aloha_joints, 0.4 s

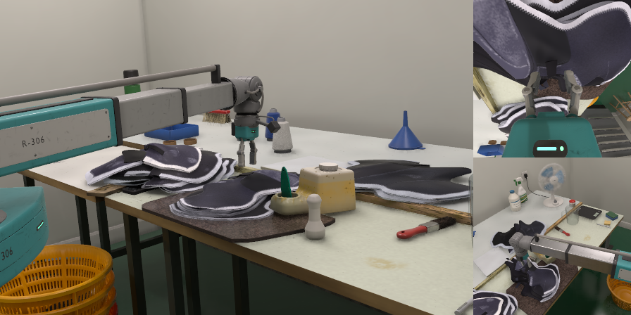R joints -59 191 173 0 -95 -87, 474 711 110, -4 -8 -100, -55 -83 9, 38. Torso joints 554. Camera 583 -890 483, -8 97 -22, 100 7 -6
[-1.034, 0.191, 0.173, -0.006, -1.657, -1.524, 0.54, 0.554]

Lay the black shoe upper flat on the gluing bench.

[-1.033, 0.191, 0.173, -0.001, -1.661, -1.526, 0.55, 0.547]
